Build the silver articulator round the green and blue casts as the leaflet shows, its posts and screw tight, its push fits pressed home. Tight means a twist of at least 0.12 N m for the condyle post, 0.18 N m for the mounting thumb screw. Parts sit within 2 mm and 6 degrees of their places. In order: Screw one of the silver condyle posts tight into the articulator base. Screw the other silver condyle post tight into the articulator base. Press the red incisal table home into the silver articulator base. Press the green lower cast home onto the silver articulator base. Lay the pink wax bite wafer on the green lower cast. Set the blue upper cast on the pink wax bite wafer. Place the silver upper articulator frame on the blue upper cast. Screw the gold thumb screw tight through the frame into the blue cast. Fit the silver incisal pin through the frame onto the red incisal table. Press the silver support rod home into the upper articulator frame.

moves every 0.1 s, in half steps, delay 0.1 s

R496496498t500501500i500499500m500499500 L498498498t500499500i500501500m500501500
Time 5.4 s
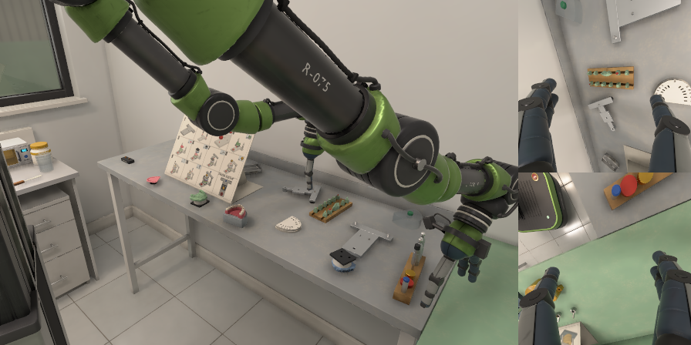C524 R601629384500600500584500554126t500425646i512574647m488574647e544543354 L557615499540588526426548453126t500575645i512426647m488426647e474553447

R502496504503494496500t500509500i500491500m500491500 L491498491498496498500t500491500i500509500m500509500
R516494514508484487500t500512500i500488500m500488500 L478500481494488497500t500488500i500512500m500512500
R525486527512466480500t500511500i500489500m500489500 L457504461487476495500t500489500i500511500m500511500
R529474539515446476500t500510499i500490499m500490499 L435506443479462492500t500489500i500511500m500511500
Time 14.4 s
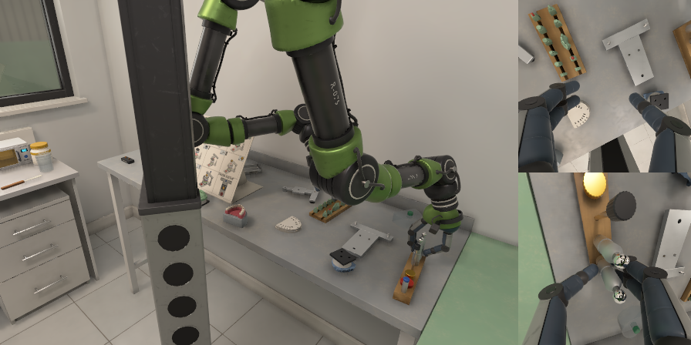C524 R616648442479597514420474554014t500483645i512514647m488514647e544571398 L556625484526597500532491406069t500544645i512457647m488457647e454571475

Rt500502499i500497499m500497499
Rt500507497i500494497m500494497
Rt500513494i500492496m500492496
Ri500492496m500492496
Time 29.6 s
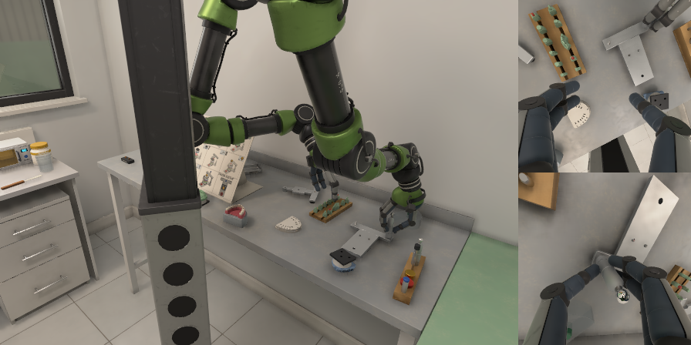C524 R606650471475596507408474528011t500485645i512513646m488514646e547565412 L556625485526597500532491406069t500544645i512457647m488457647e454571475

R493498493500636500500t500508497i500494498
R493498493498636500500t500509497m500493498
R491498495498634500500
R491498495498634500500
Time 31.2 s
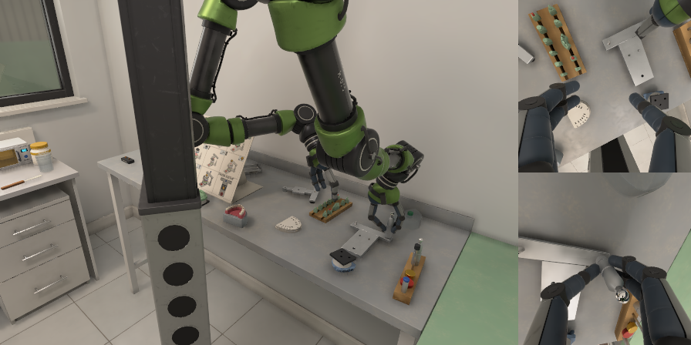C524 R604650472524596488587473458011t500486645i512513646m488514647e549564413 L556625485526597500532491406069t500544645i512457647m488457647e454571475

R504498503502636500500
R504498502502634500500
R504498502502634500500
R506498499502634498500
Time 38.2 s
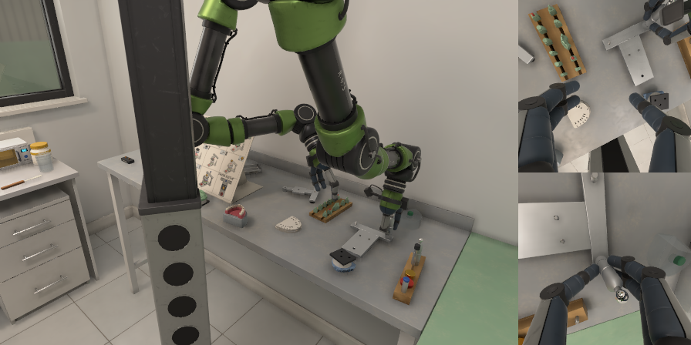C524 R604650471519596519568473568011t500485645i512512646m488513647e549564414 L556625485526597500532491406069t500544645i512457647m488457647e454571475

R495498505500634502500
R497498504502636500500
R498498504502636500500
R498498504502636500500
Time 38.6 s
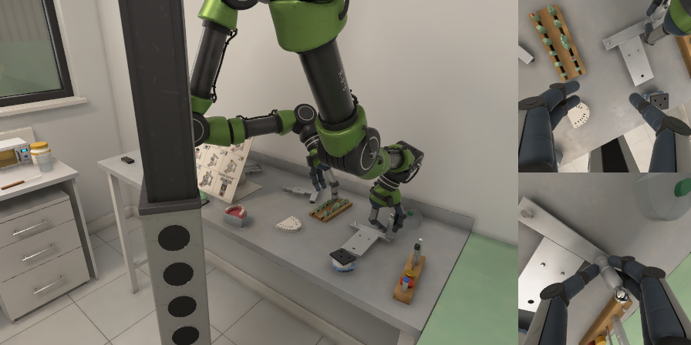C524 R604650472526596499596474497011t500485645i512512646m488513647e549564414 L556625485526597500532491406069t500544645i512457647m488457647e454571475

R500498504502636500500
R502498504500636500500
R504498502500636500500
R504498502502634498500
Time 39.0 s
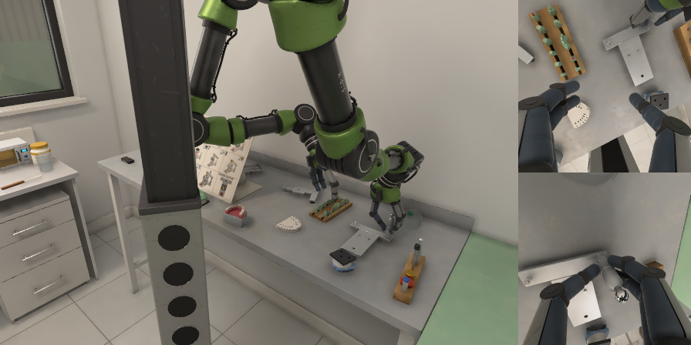C524 R604651472517596480563474427011t500485645i512512646m488513647e548565413 L556625485526597500532491406069t500544645i512457647m488457647e454571475

R506498499502634498500
R506498499502632498500
R506498499502612498500
R504498500500586496500
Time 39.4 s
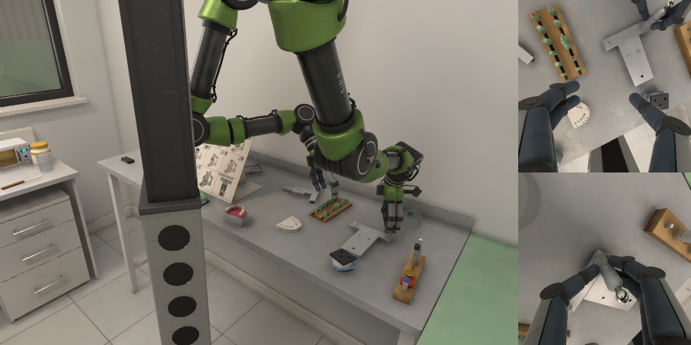C524 R605651473496596474490474404011t500485645i512512646m488513647e547565412 L556625485526597500532491406069t500544645i512457647m488457647e454571475

R504498498500552496500
R502498498
hold
hold
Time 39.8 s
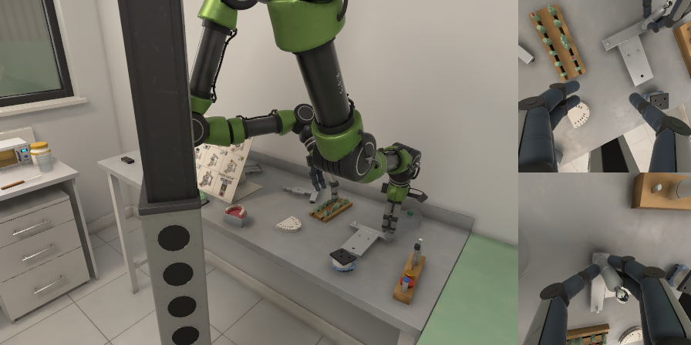C524 R605651473487597478453474416011t500485645i512512646m488513647e547566411 L556625484526597500532491406069t500544645i512457647m488457647e454571475

hold
R500498498500498500500t500504499i500497499m500496499
R500498498500492500500t500499500i500499500m500499500
R498498498500476500500t500498500i500502500m500502500
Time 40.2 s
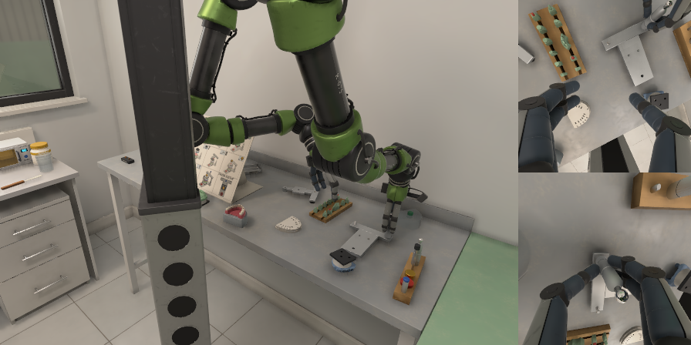C524 R605651473488597477453474415011t500485645i512513646m488514647e546566411 L556625485526597500532491406069t500544645i512457647m488457647e454571475

R498498498500454500500t500497500i500503500m500503500
R494498499500418500500t500496500i500504500m500504500
R492498499500390500500t500494500i500507499m500507499
R490500497500372500500i500506500m500505500
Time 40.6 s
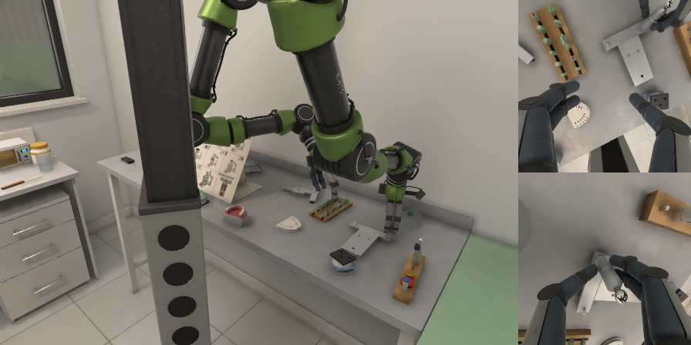C524 R605650473496596474484474405018t500481645i512516647m488517647e547566411 L556625485526597500532491406069t500544645i512457647m488457647e454571475

R492500497500366500500t500498501
R492498497500364502500
R493498495500362502500t500500501
R495498495502362502500
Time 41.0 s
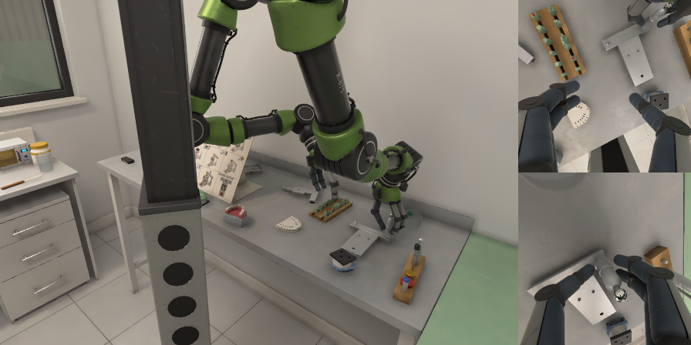C524 R604651472516596479558473423026t500478646i512521647m488521647e547565412 L556625485526596500532491406069t500544645i512457647m488457647e454571475

R495498493502364502500
R497498492500364502500
R497498492500364500500
R499498492498364500500
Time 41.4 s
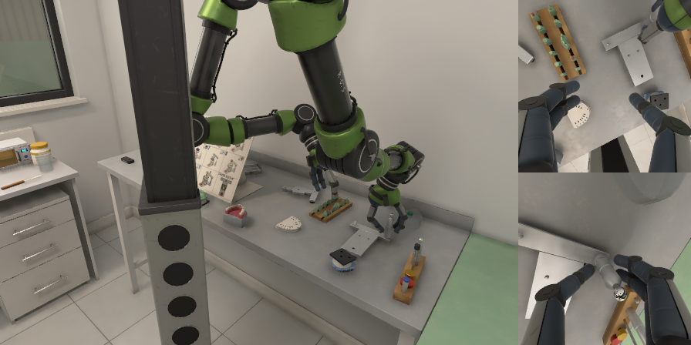C524 R604650472526596498596474491026t500478646i512521647m488521647e548564413 L556625485526597500532491406069t500544645i512457647m488457647e454571475

R499500492498364500500
R501498492498364500500
R501498494498364500500
R503498494498364500500
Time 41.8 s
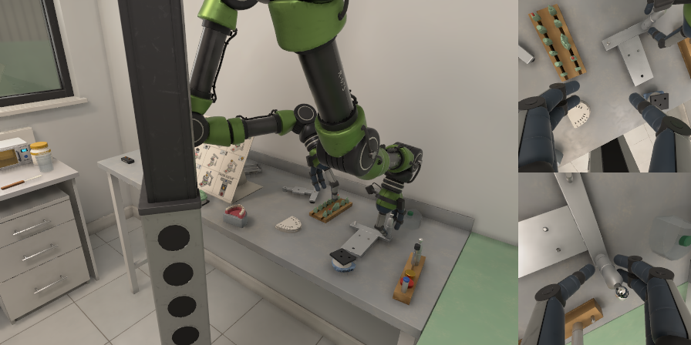C524 R604651471519596518571473565026t500478646i512521647m488521647e549564414 L556625485526597500532491406069t500544645i512457647m488457647e454571475

R503498496498364500500
R506500497500362500500
R504498500500362500500
R504498500500364500500
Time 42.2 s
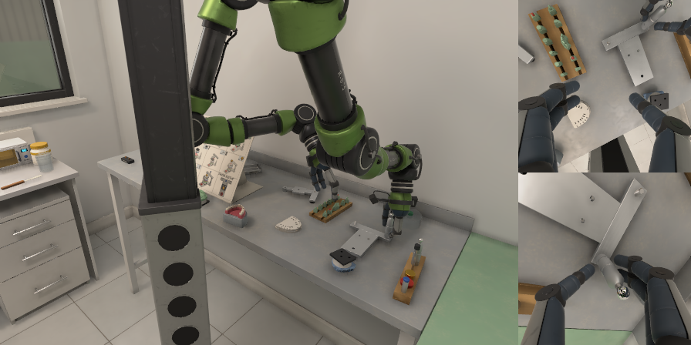C524 R605651471499596527499473596026t500478646i512521647m488521647e549564414 L556625485526597500532491406069t500544645i512457647m488457647e454571475

R504498500498364498500
R504500502500364498500
R502500504500364498500
R502498504500364498500
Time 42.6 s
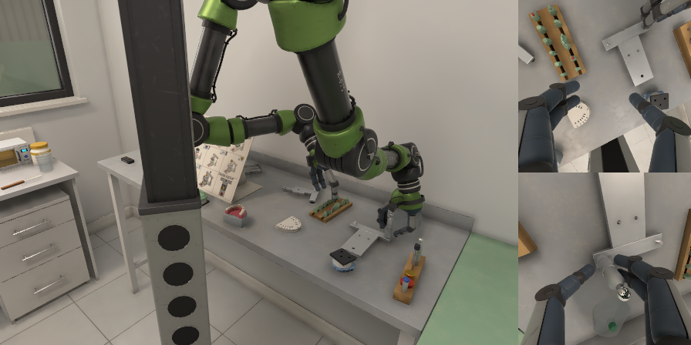C524 R606651471480596517428473564026t500478646i512521647m488521647e548564414 L556625485526597500532491406069t500544645i512457647m488457647e454571475

R500498504500368498500
R500498504500386498500
R500498502502412498500
R500498500502448500500
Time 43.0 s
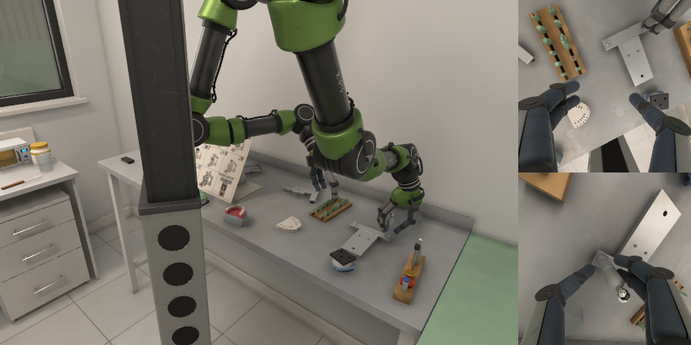C524 R606651472474596498404474497026t500478646i512521647m488521647e547565413 L556625485526597500532491406069t500544645i512457647m488457647e454571475

R500498498502476500500
hold
hold
hold
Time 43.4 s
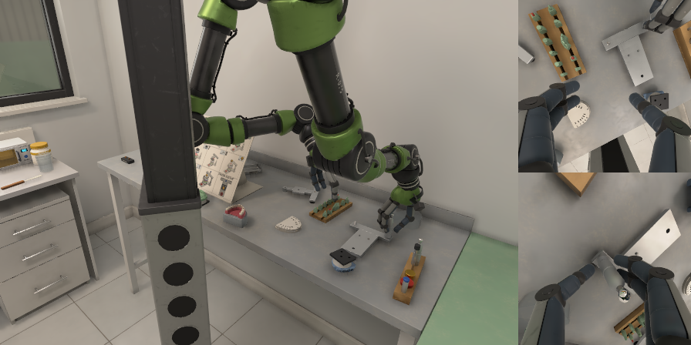C524 R606650472475597495405474481026t500478646i512521647m488521647e547565412 L556625485526597500532491406069t500544645i512457647m488457647e454571475

R498500498500504500500t500505500i500496500m500495500
R496500498t500506500i500495500m500494500
R496500498500506500500t500506500i500495500
Rt500506500i500495500m500494500
R500498498500506500500t500506500i500495500m500499500
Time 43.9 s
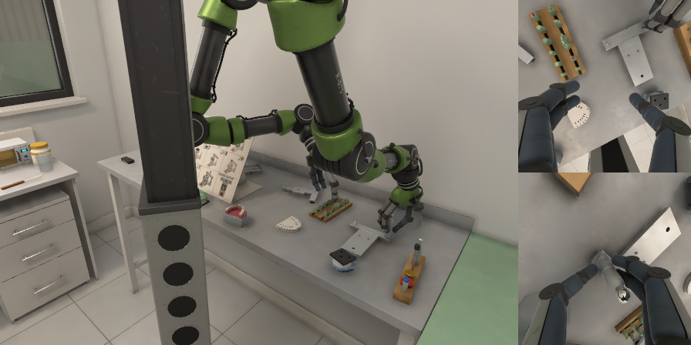C524 R606651472474597495405474483017t500483646i512517647m488517647e546565412 L556625485526597500532491406069t500544645i512457647m488457647e454571475

R500498498500510500500t500504499i500495500
R500498496500526500500t500502499i500499500m500497499
R499498494500550500500t500505497i500497498m500492497
R497498492500584500500t500509496i500495497m500490496
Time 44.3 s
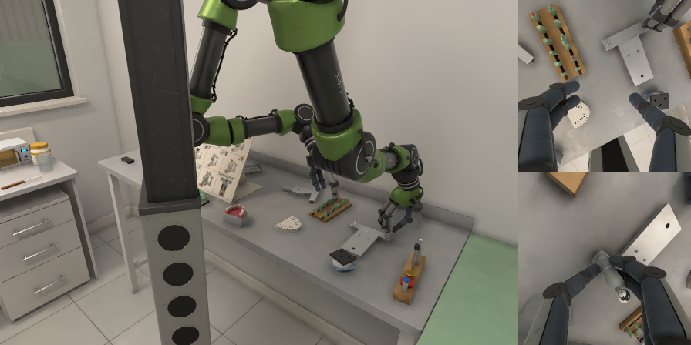C524 R606651472474597497404474490013t500486646i512514647m488517648e547565412 L556625485526597500532491406069t500544645i512457647m488457647e454571475

R497498492500612500500t500508497m500491497
R495498493500628500500i500496499
R495498493498634500500m500491497
R495498495498634500500t500509497i500496499m500490497
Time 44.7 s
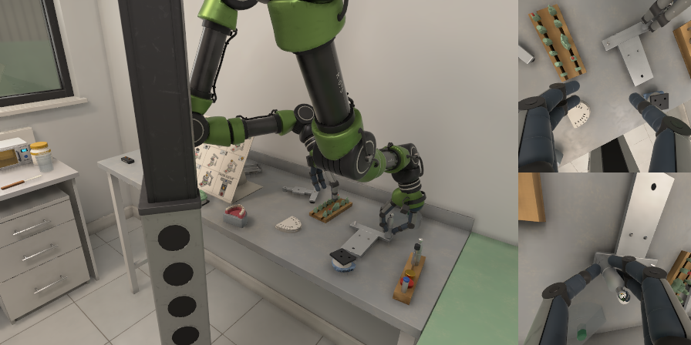C524 R606651471477596513415473546011t500486645i512513646m488516647e547565413 L556625485526597500532491406069t500544645i512457647m488457647e454571475

R493498495498634500500i500494498m500489496
R494498497500636500500t500509496
R494498497500636500500
R494498499500636500500
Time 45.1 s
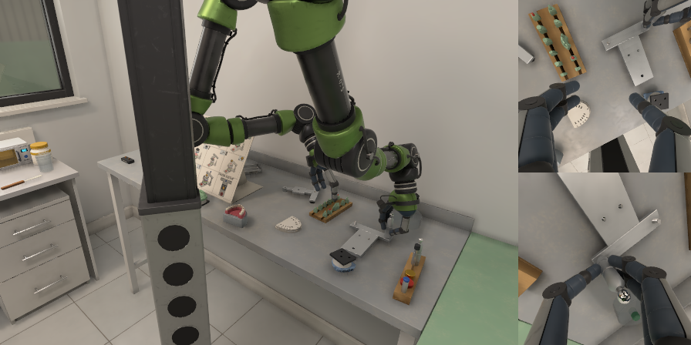C524 R605651471493596525476474593010t500487645i512513646m488516647e548564414 L556625484526596500532491406069t500544645i512457647m488457647e454571475

R494498501500636502500
R492498503500636502500
R492498503500636502500
R495498505500634502500
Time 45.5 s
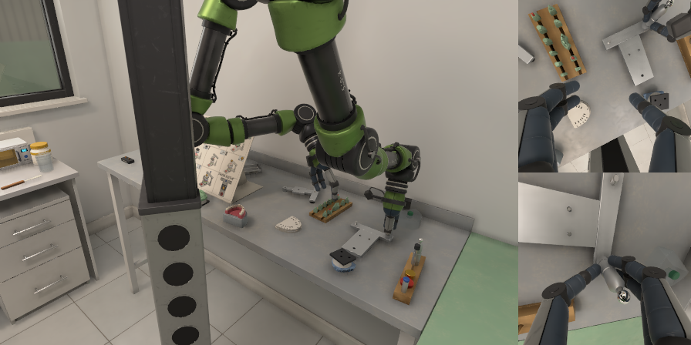C524 R604651471515596522552474581010t500487645i512513646m488516647e549564414 L556625485526597500532491406069t500544645i512457647m488457647e454571475

R495498505502634502500
R497498504502636502500
R497498504502636500500
R499498506502636500500
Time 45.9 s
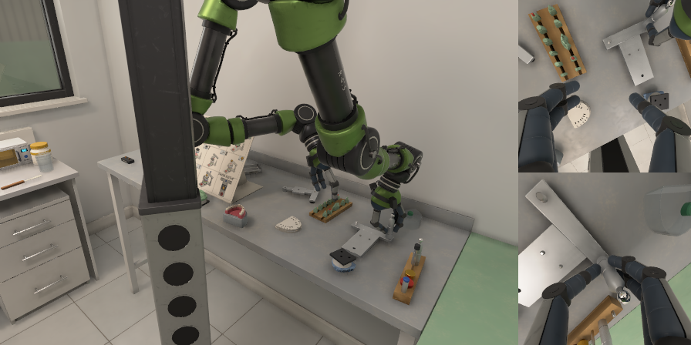C524 R604651471526596504595474517010t500487645i512513646m488516647e549564414 L556625485526597500532491406069t500544645i512457647m488457647e454571475

R499498506502636500500
R501498506504638500500
R501498506504638500500
R503498506504636500500
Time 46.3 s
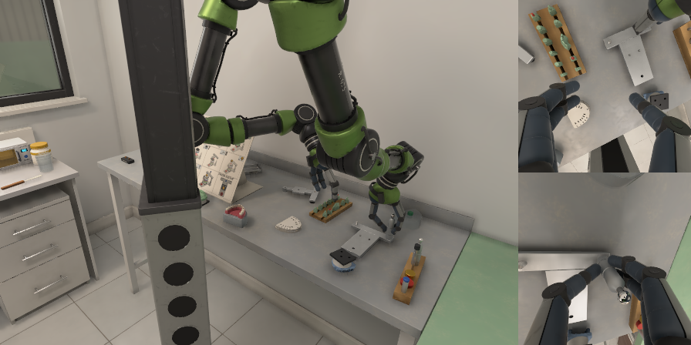C524 R604651472521596483577473442010t500487645i512513646m488516647e548564413 L556625485526597500532491406069t500544645i512457647m488457647e454571475

R505498505504636500500
R506498503502636498500
R506498503502632498500
R504498502502612498500
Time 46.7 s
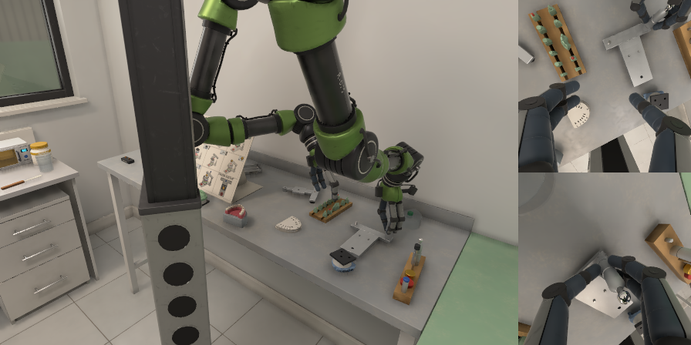C524 R605651472502596473509473404010t500487645i512513646m488516647e548565412 L556625484526597500532491406069t500544645i512457647m488457647e454571475

R504498502504588498500
R502498502502552496500
R500498502502524496500
hold
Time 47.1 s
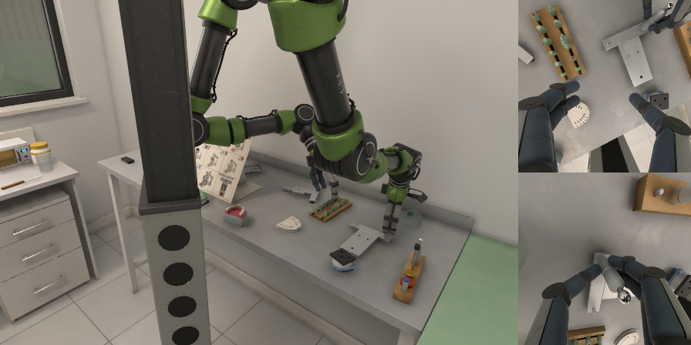C524 R605651472487596477455474414010t500487645i512513646m488516647e547566412 L556625484526597500532491406069t500544645i512457647m488457647e454571475

R500498500
R500498500500500500500
Rt500508498m500488496
hold
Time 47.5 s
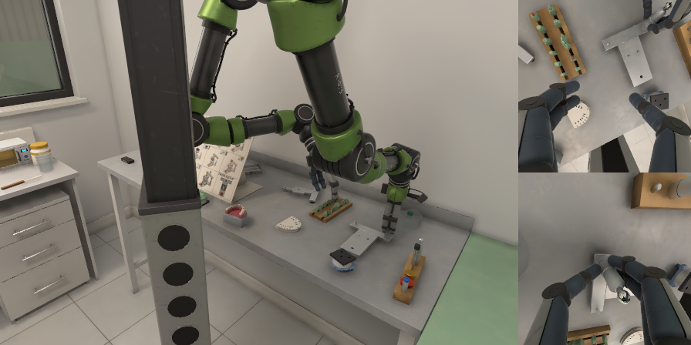C524 R605651473488597477453474416010t500487645i512513646m488516647e546566411 L556625484526597500532491406069t500544645i512457647m488457647e454571475

Rt500506498i500496498m500491497
R500498500500498500500t500502499i500498499m500497499
R500498498500494500500t500499499i500501500m500501500
R498498500500476500500t500498500i500502500m500502500
R496498498500454500500t500497500i500503500m500503500
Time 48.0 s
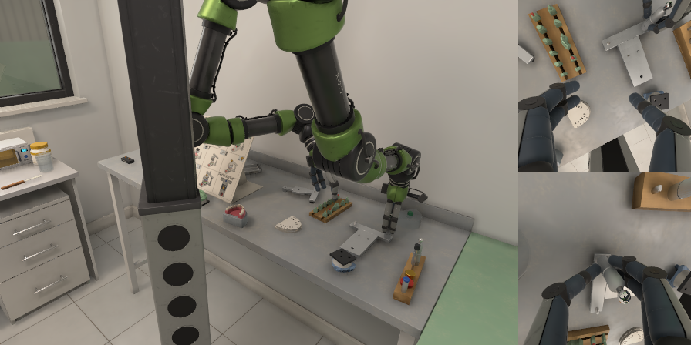C524 R605651473488597477455474415013t500486645i512514646m488517648e547565412 L556625484526597500532491406069t500544645i512457647m488457647e454571475

R494498499500418500500t500496500i500504500m500504500
R492498499500390500500t500493500i500506500m500505499
R490500497500372500500m500503499
R492498497502366500500m500501499
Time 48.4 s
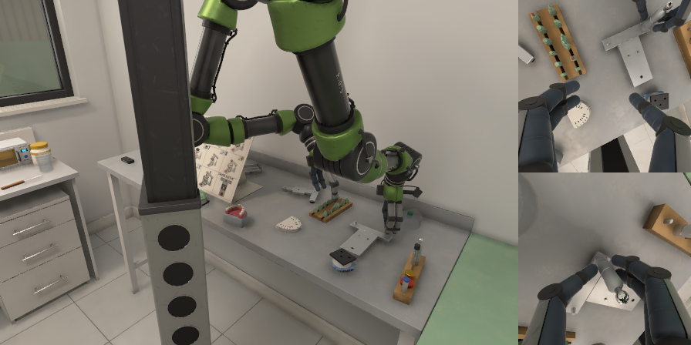C524 R605651473501596473502473404023t500481645i512519646m488522647e547565412 L556625485526597500532491406069t500544645i512457647m488457647e454571475

R492498497502364502500t500498500
R493498495500362502500
R493498495500362502500
R495498493500364502500
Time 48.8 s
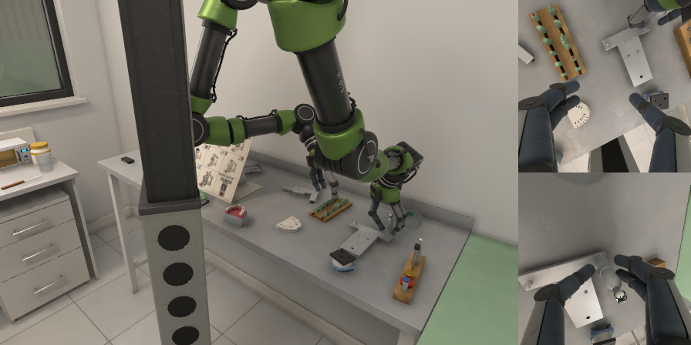C524 R604651472520596483573473437027t500478645i512521646m488522646e548565412 L556625485526597500532491406069t500544645i512457647m488457647e454571475

R497498492500364502500
R497500492500364500500
R499500492500364500500
R499500492498364500500
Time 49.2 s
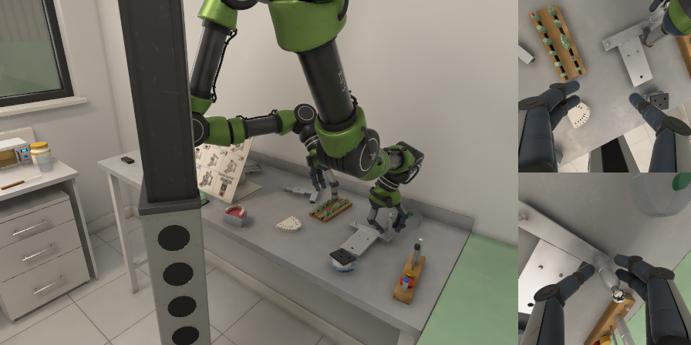C524 R604651471526596504596473512027t500478645i512521646m488522646e549564413 L556625485526597500532491406069t500544645i512457647m488457647e454571475

R501498492498364500500
R501498492498364500500
R503498494500364500500
R503498496498364500500
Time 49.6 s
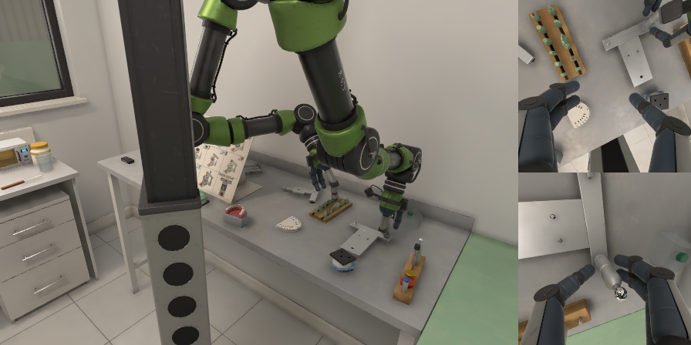C524 R604651471515596522556473579027t500478645i512521646m488522646e549564414 L556625485526597500532491406069t500544645i512457647m488457647e454571475

R506498497498364500500
R506498499498362500500
R504498500500362500500
R504498502500364498500
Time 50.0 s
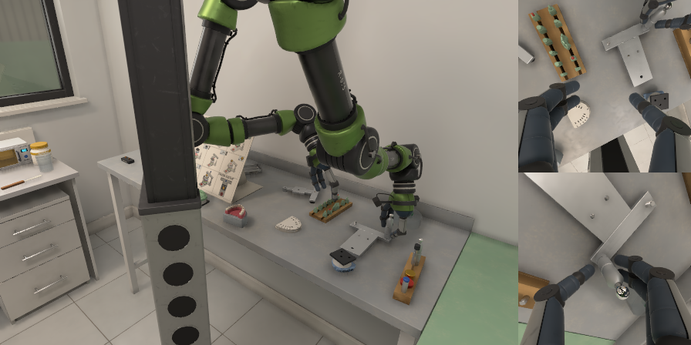C524 R605651471494596526479474594027t500478645i512521646m488522646e549564414 L556625485526597500532491406069t500544645i512457647m488457647e454571475

R502498502500364498500
R502500504500364498500
R502500504500364498500
R500498504500368498500
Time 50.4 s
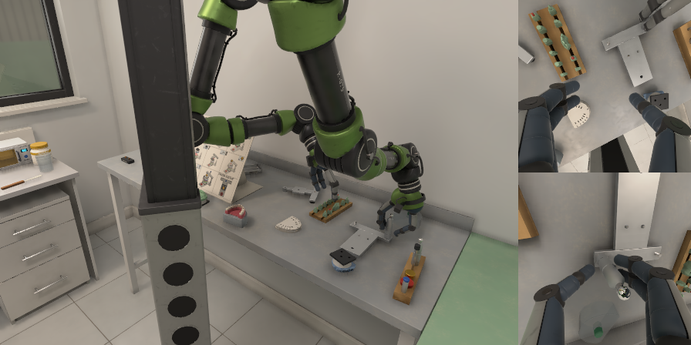C524 R606651471477596513416474548027t500478645i512521646m488522646e548564414 L556625485526597500532491406069t500544645i512457647m488457647e454571475

R500498504500386498500
R500498502502412498500
R500498500502448500500
hold
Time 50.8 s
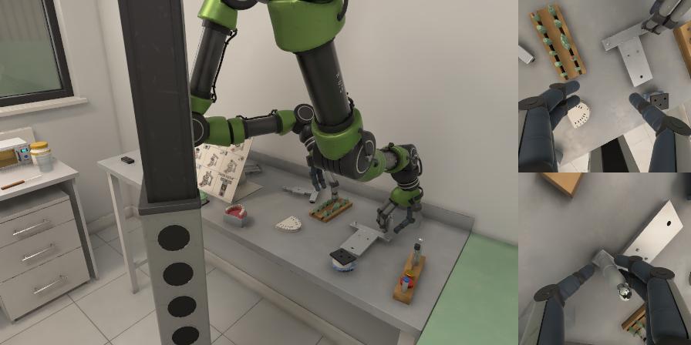C524 R606651472474597496404474487027t500478645i512521646m488522646e547565413 L556625485526597500532491406069t500544645i512457647m488457647e454571475

hold
hold
hold
R498500498500502500500t500504500i500495500m500495500
R498500498500504500500
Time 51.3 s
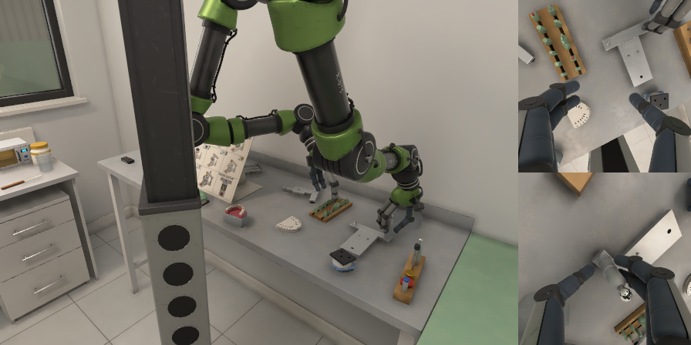C524 R606651472474597495405474482027t500478645i512521646m488522646e547565412 L556625485526597500532491406069t500544645i512457647m488457647e454571475

R498498498500506500500t500504500
Rt500504500i500495500m500495500
R500498498500506500500t500504500i500499500m500500499
R500498498500508500500t500504501i500501500m500501500
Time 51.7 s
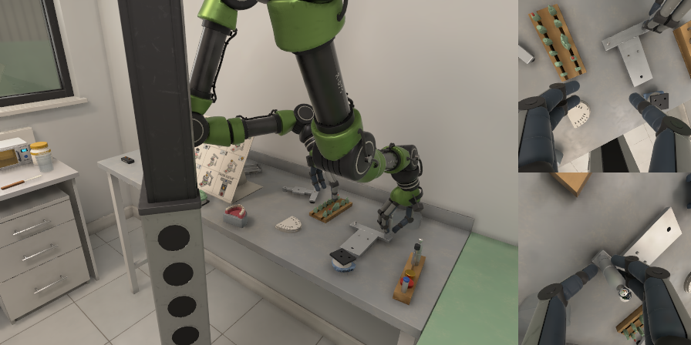C524 R606651472474597496405474484017t500483645i512517647m488518647e547565412 L556625485526596500532491406069t500544645i512457647m488457647e454571475

R500498498500526500500t500504501i500501500m500501500
R500498496500548500500t500505500
R497498494500578500500t500506500
R497500492500604500500t500502499i500498499m500499499
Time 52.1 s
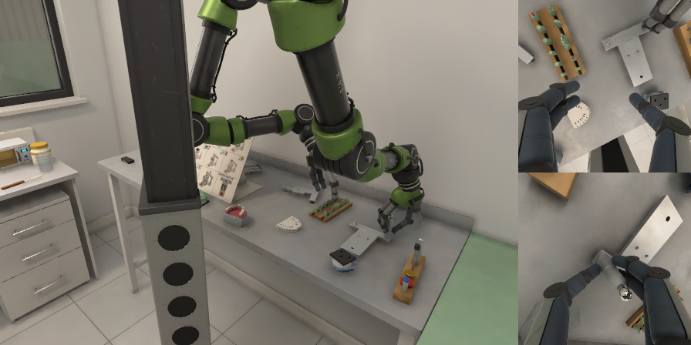C524 R606651472474596501404474503014t500487646i512518647m488519647e547565412 L556625485526597500532491406069t500544645i512457647m488457647e454571475

R495500491500620498500t500505498i500495499m500496499
R493500491500626498500t500508496i500492497m500494498
R493498493498626500500t500509496i500492497m500494498
R493498495498626502500t500510495i500492497m500494498
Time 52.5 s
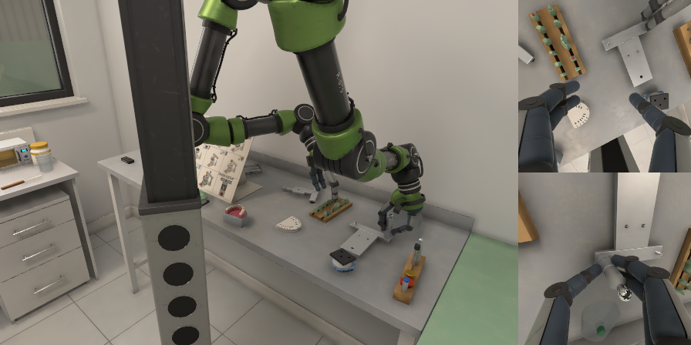C524 R606651471481597518429474565012t500488646i512517647m488516646e547565413 L556625484526597500532491406069t500544645i512457647m488457647e454571475

R492498497498626502500
R492498497500628500500t500509496
R492498499500628500500i500492497
R492498499500628502500
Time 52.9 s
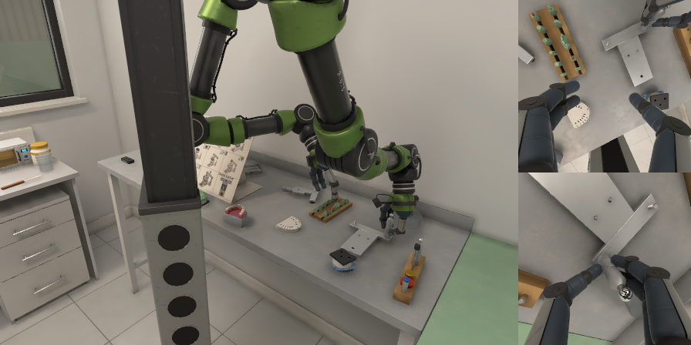C524 R605651471499596526495474596011t500489645i512517646m488516646e548564414 L556625485526597500532491406069t500544645i512457647m488457647e454571475

R492498501500626502500
R492498503500626502500
R494498503500626502500
R495498505500624502500
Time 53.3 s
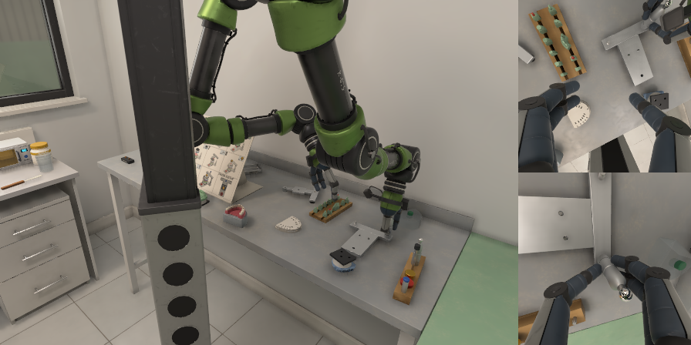C524 R604651471518596519563474573011t500489645i512517646m488516646e549564414 L556625485526596500532491406069t500544645i512457647m488457647e454571475

R497498504502606502500
R496498502502582502500
R498498500502550502500
hold
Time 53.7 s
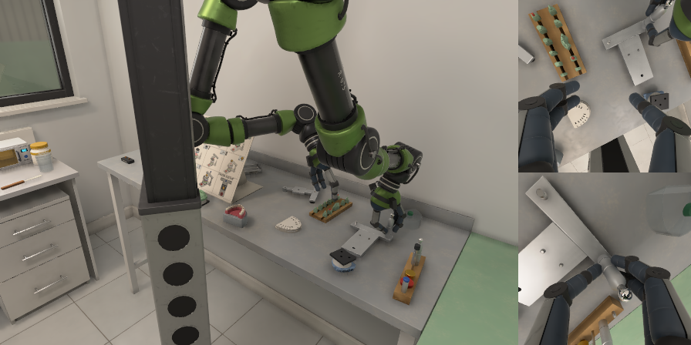C524 R604651471525597506594474524011t500489645i512517646m488516646e549564414 L556625485526597500532491406069t500544645i512457647m488457647e454571475

Rt500507497i500493498m500496499
Rt500506498i500494498m500497499
hold
Rt500508497i500492498m500496499
R500500498t500515493i500487496m500490497
R500504498t500521489i500482493m500486494
R500506498m500486494
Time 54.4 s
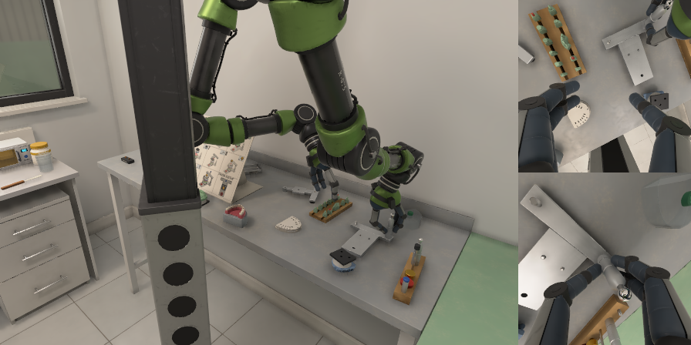C524 R604651471525597505595475518011t500489645i512517646m488516646e549564414 L556625485526596500532491406069t500544645i512457647m488457647e454571475

R500506498500504498500t500521489i500481493m500485494
R500504500500516498500t500523487i500479491m500483493
R500504500500532500500t500526485i500477490m500481492
R500506502500542500500t500527484i500475489m500480491
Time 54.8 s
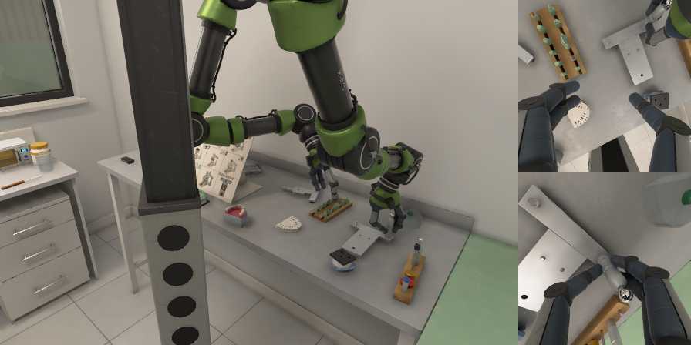C524 R603651471526597504595474515009t500490644i512516646m488515645e549563414 L556625484526596500532491406069t500544645i512457647m488457647e454571475

R500506502500546500500
R500504500500544500500
R500504500500542500500
R502504500500538500500
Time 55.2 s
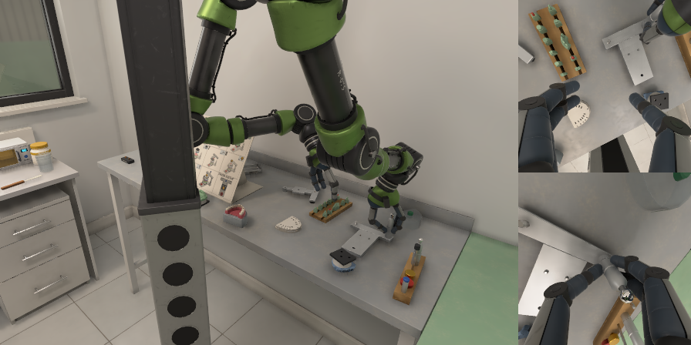C524 R603652472526597497596474490008t500490644i512516646m488514645e549564414 L556625484526596500532491406069t500544645i512457647m488457647e454571475

R502506500500538500500
R502506500502538500500
R502506500502538500500
R502504498500538500500
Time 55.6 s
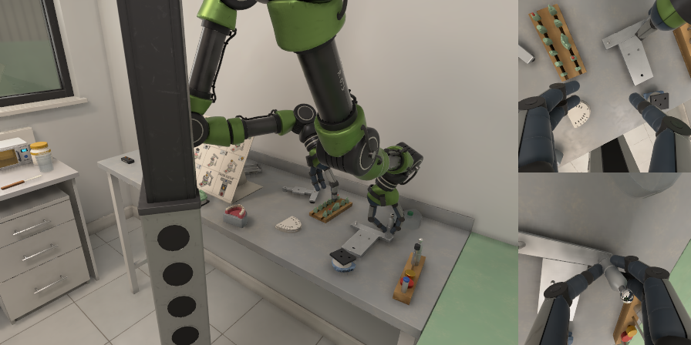C524 R603652472524597491591474468008t500490644i512516646m488514645e549564414 L556625485526596500532491406069t500544645i512457647m488457647e454571475

R502506498500538500500
R502506498500538500500
R502506498500538500500
R502506498500538500500
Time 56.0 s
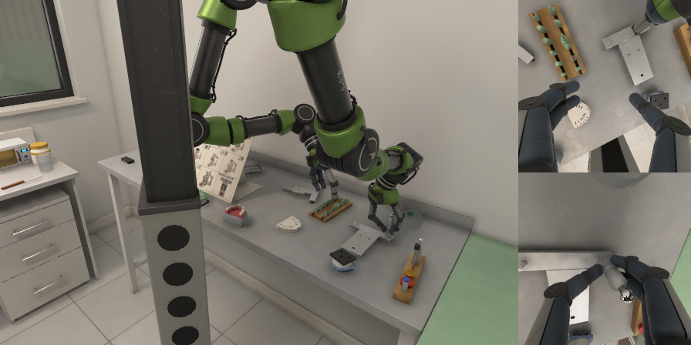C524 R603652473522597486582474448008t500490644i512516646m488514645e549564413 L556625485526596500532491406069t500544645i512457647m488457647e454571475

R502506498500538500500t500526486m500480491
R502506496500538500500
R502506496500536500500
R502506496500530500500
